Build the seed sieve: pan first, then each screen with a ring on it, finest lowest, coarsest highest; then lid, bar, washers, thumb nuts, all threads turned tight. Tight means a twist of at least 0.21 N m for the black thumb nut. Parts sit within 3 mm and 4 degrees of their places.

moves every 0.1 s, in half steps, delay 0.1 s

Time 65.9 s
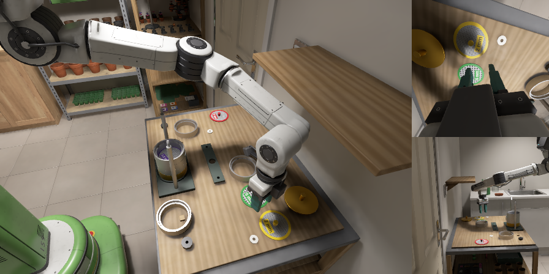C543 R542648333499600500424499436039e491566390

R541534470501496498500
R521524486
hold
hold
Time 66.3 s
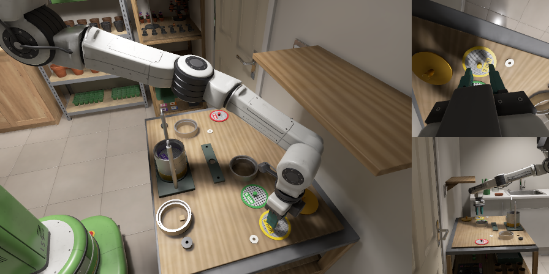C543 R549654328499600500425500434039e491569379

hold
R502510501
R502522501
R500528500
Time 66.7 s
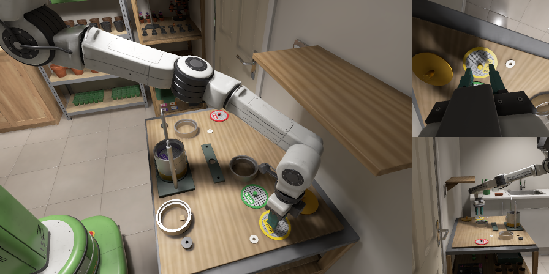C543 R550655328500600500425500434039e490569379

R500524500
R500518500
R500512500
hold
